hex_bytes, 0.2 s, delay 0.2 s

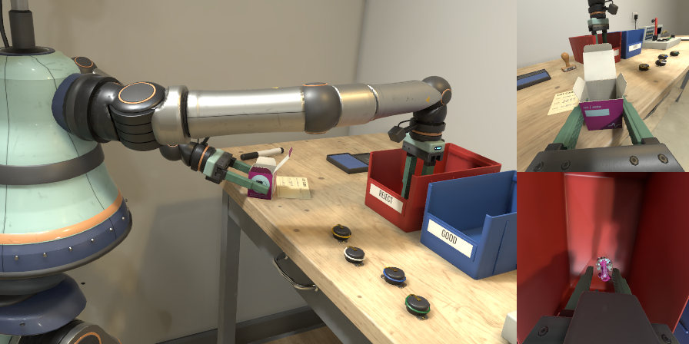R 356 439 1004, -1 100 0, 40 0 -91, 36. L 44 453 1076, 94 27 -20, -21 1 -98, 55. Camera 480, 2 37 93, 100 -6 0

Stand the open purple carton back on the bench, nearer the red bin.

78A7EC60C8038037F18D0800800800800800800586
